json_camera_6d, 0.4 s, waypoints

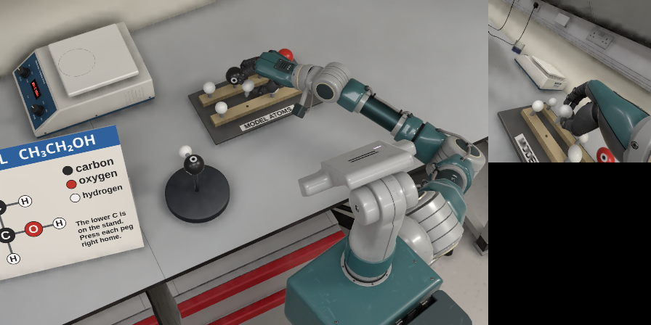R 13 -188 1829, -52 24 82, -71 -66 -25, 23, tips 15 25 124, 24 64 126, 6 62 125, -10 42 57, -22 41 51. Camera 1528, -1 -56 -83
{"arm": {"position": [0.013, -0.188, 1.829], "rotation": [-0.479, 0.711, -0.515, -0.708, -0.659, -0.253], "gripper": 0.023, "thumb": [0.015, 0.025, 0.124], "index": [0.024, 0.064, 0.126], "middle": [0.006, 0.062, 0.125], "ring": [-0.010, 0.042, 0.057], "little": [-0.022, 0.041, 0.051]}}

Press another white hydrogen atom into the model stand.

{"arm": {"position": [-0.004, -0.180, 1.747], "rotation": [-0.277, 0.670, -0.688, -0.833, -0.525, -0.176], "gripper": 0.008, "thumb": [0.016, 0.032, 0.123], "index": [0.023, 0.059, 0.124], "middle": [0.006, 0.059, 0.124], "ring": [-0.010, 0.042, 0.056], "little": [-0.021, 0.041, 0.052]}}
